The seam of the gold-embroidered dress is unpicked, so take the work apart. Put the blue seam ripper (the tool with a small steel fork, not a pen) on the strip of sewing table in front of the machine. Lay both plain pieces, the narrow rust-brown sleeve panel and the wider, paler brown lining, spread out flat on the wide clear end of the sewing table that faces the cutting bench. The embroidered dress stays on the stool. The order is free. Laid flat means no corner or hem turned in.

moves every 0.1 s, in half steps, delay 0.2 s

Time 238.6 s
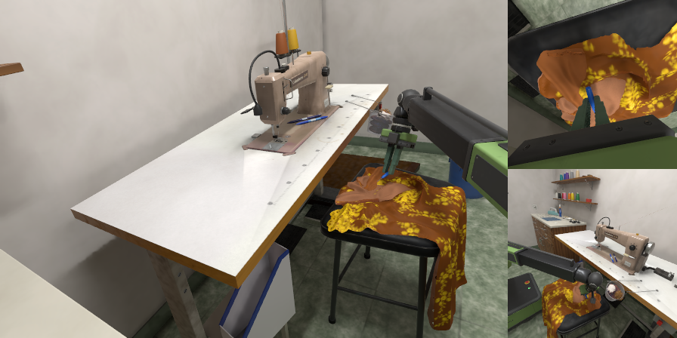C528 R607653496468591473565500424011e626592489

R508502500502506498500
R519504502501512496500
R533508503504520491500
R544510505506528489500
R550512504506532489500
R554512505508534488500
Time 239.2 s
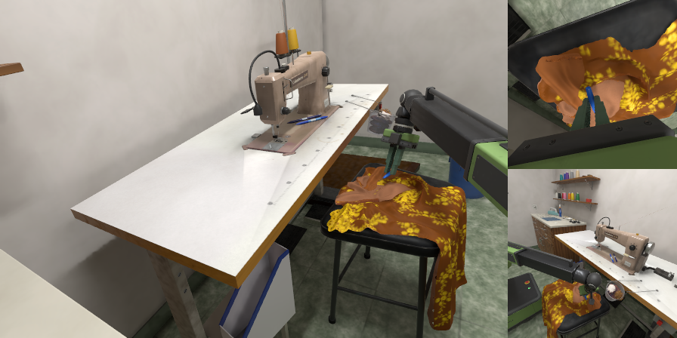C528 R610653496469592476559499419011e629592487

R554510505508534488500
R552510506508534488500
R544508503506530491500
R533506503505524493500
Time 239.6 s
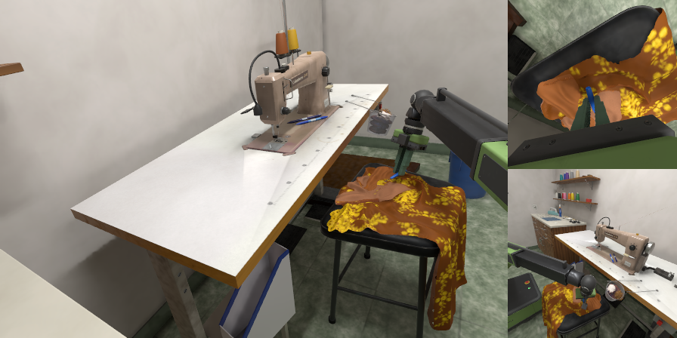C528 R619655497472595486542499409011e636592481

R521502502
hold
hold
R500500500
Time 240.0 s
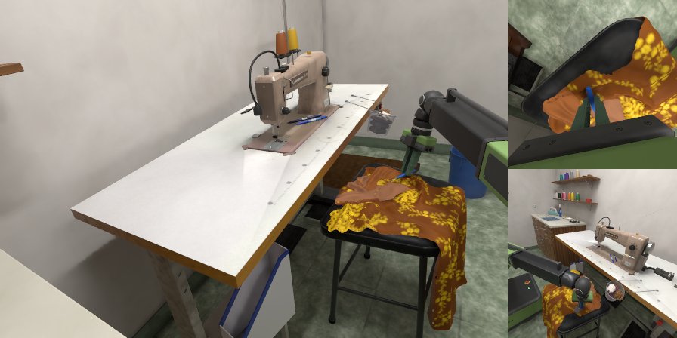C528 R625656498474596492530500405011e639592479

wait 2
R500504500
R500514500e500514500
R500522500e500522500
R500524500e500524500
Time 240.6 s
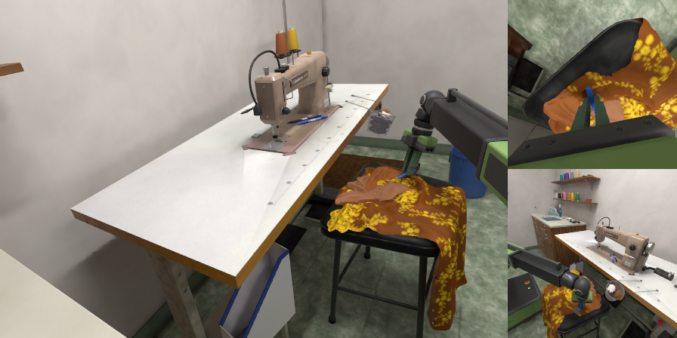C528 R625656498474596492530500405011e639592479

hold
hold
hold
hold
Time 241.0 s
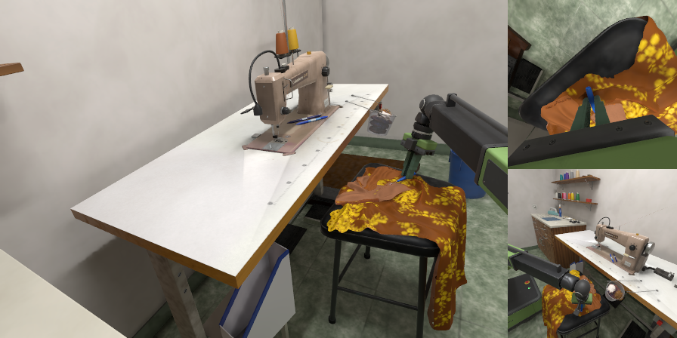C528 R625660498474596492530500405011e639595479

R493500497
R487500497
R480500494
R478500494
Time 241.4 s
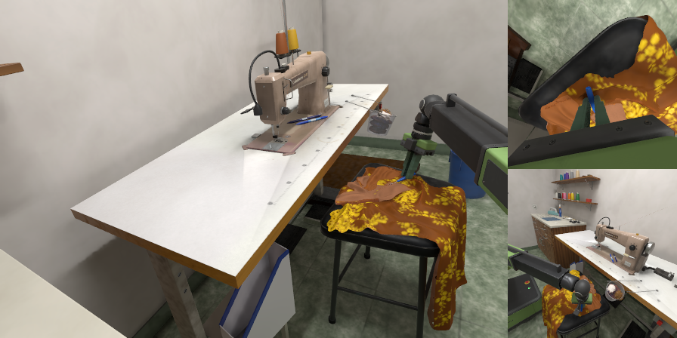C528 R624660498474596492530500405011e638595478

R476500495
R476500493500502500500
R477500486
R480500482
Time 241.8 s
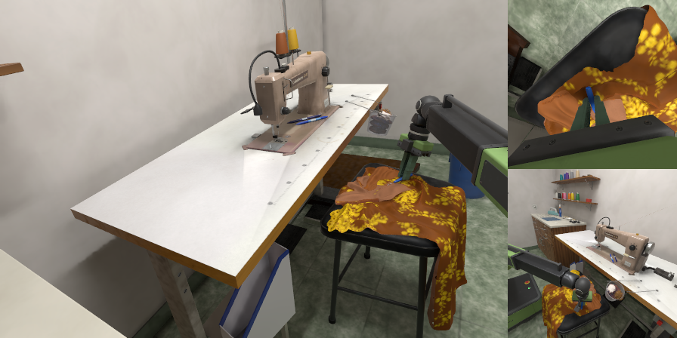C528 R620660497474596492529500404011e635595477

R483500479
R486500480
R482500483
R481500487
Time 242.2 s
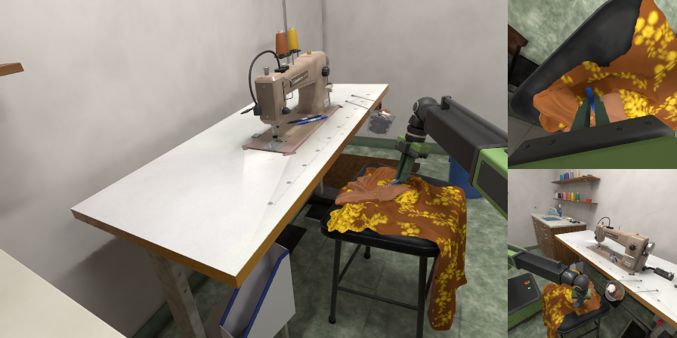C528 R617660494474596492529500404011e632595475

R478500492
R478500494
R478500494
R480500494
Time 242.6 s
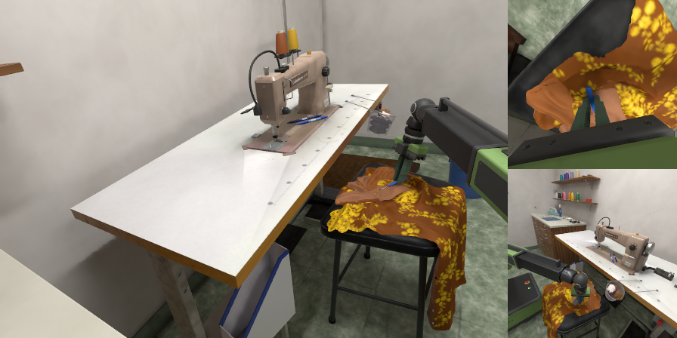C528 R614660492474596492529500404011e630595472

hold
R493500497
hold
hold
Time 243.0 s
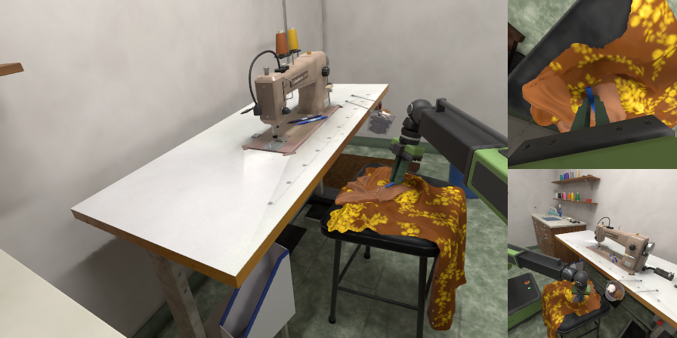C528 R611660491474596492529500404011e627595471

hold
R500498502
R500490502e500490502
R500478500e500478500
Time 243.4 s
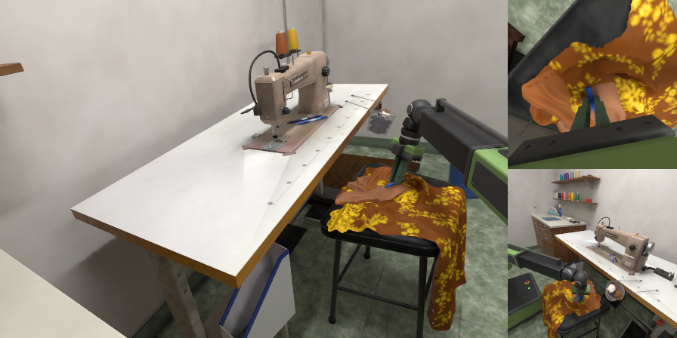C528 R611660491474596492529500404011e627595471

R500468500e500468500
R500470500e500470500
hold
hold
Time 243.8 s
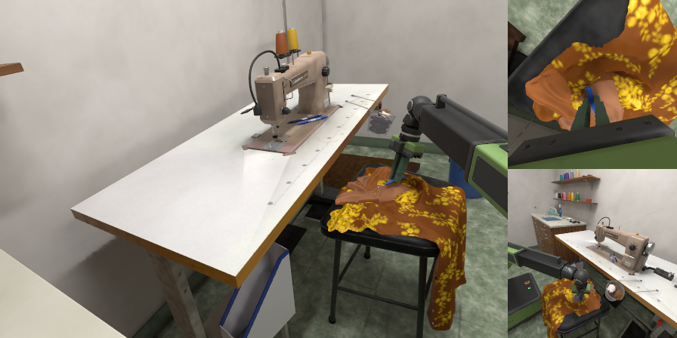C528 R611656491474596492529500404011e627591471

hold
hold
R504500507502492502500
R509500516502484502500
R516500527505474503500
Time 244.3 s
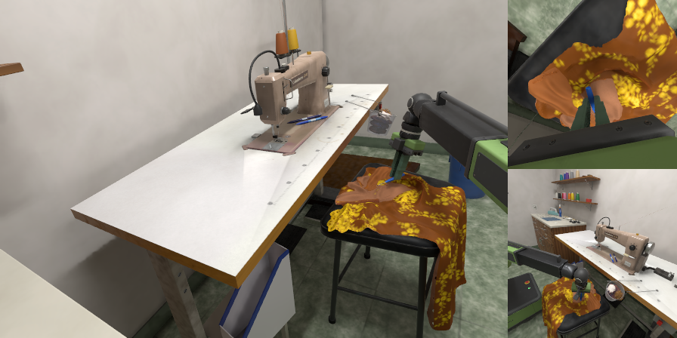C528 R611655491474596492529500404011e627590471

R520498537507466503500
R523498542509460504500
R523498544509458504500
R525500544509458506500
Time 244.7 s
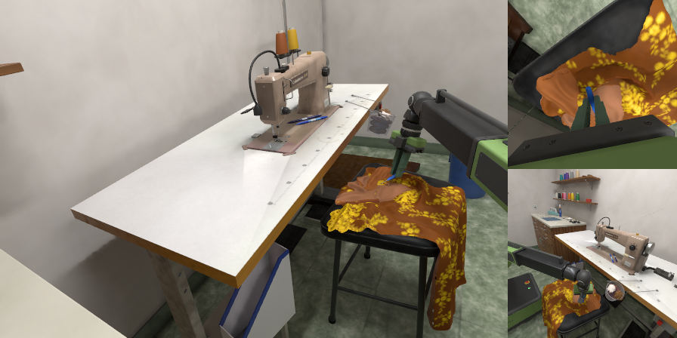C528 R614655496474596491543504410011e629590476

R523500542509460506500
R522500536507466505500
R516498529507472503500
R512498518
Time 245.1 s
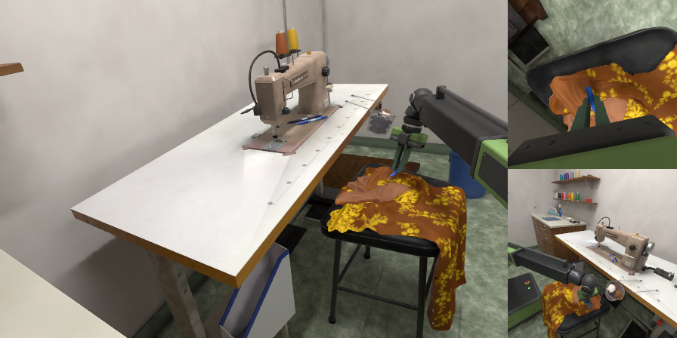C528 R618655504473596490565510425011e634590486

hold
R503500504
hold
hold
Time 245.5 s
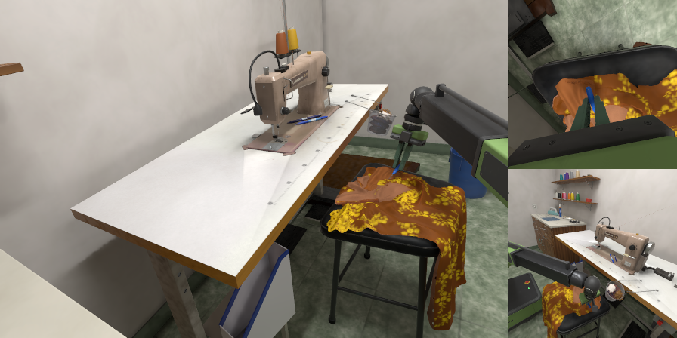C528 R620654506473596489571512430011e635590488

hold
R498504500
R498516500e500518502
R500530500e500530502
R500536500e502536502
R500526500e502528502
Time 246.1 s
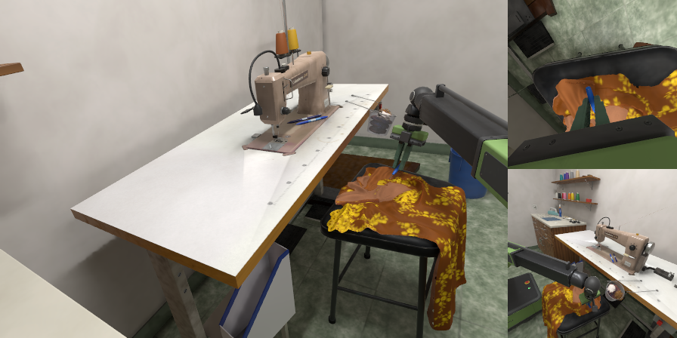C528 R620656506473596489571512430011e635592488

hold
hold
R500500500
hold
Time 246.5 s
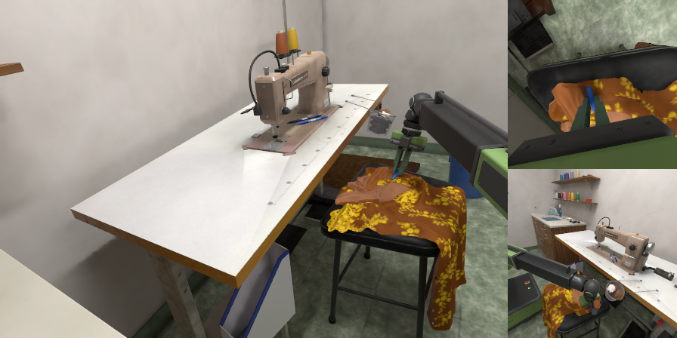C528 R620660506473596489571512430011e635596488

hold
R495500495
R490500490
R485500485
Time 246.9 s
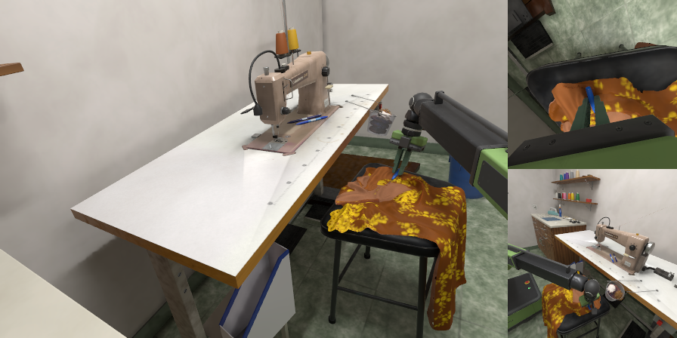C528 R620660506473596489571512430011e635596488

R484500483
R484500483498498500500
R485500485
R488500490
